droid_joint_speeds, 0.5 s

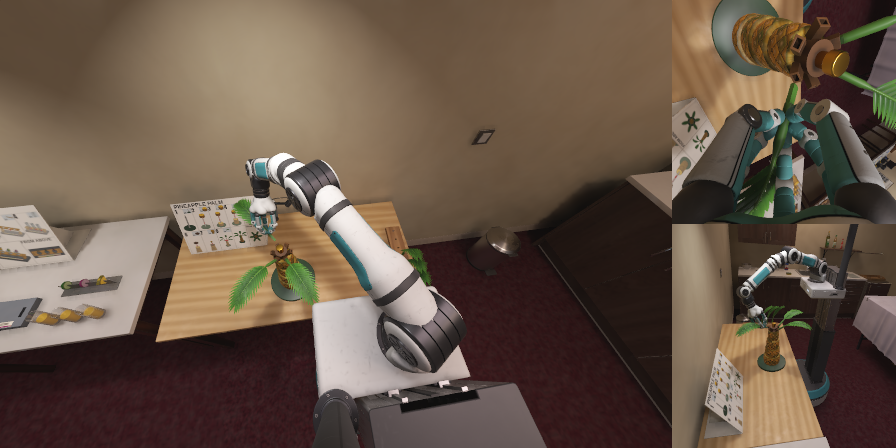R joints -32 67 58 20 78 -98, 537 390 1130, -47 9 -88, -44 84 32, 8, tips 0 -12 146, 16 -5 145, 6 9 146, -7 11 147, -12 -4 147. Torso joints 975. Base. Camera 14 180 1909, 55 -8 -83, -14 -99 0

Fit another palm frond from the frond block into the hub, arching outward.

[-0.01, -0.02, 0.05, -0.03, -0.03, 0.04, 1.00, 0.000, -0.005, 0.004, 0.006, -0.001, 0.003, 0.005, 0.006, 0.006, -0.003, 0.006, 0.006, -0.006, -0.002, 0.006, 0.000, 0.000, 0.000, 0.000]
